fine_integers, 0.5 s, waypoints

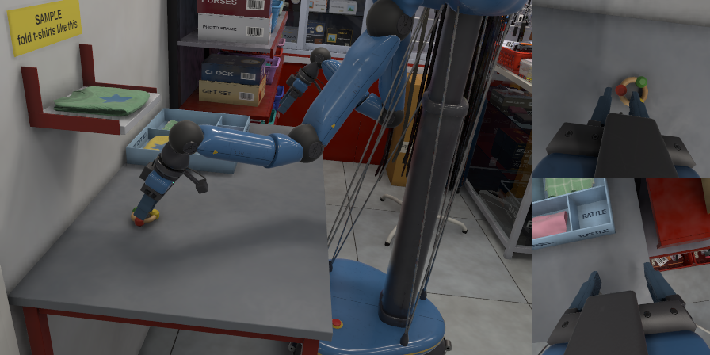R 414 -214 924, 52 9 -85, 17 -99 0, 79. L 570 579 868, 47 3 -88, 6 -100 0, 34. Base. Camera 77 1465 1443, 20 -88 -43, -97 -25 7
41402,-21355,92371,-29685,-2477,-8506,7884,56954,57948,86835,-30295,-915,-7559,3391,0,0,0

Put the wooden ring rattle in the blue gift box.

41408,-21354,92371,-29686,-2474,-8501,7883,58475,57988,83951,-30296,-915,-7554,3391,1,17,-4
